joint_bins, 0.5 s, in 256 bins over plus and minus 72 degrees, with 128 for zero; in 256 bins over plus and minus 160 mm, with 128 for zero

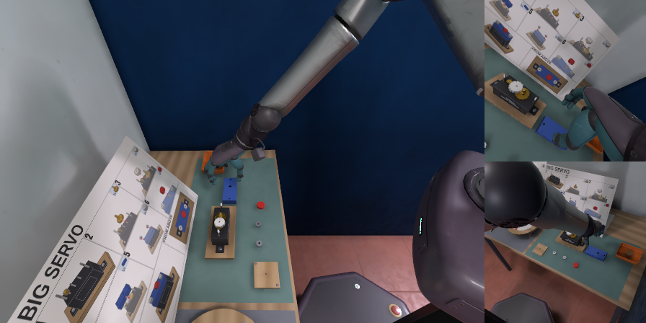R joints 30 67 35 96 21 1 -81, 587 57 111, 0 1 -100, 76 64 1, 59, tips 15 10 124, 24 83 125, 7 84 125, -10 40 66, -22 39 60. Torso joints 791. Base. Camera 257 384 616, 46 -57 -69, -79 -61 -3

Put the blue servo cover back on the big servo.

130 144 128 117 122 125 125 156 128 128 128 128 128 128 128 128 128 128 128 128 128 128 128 128 128 128 128
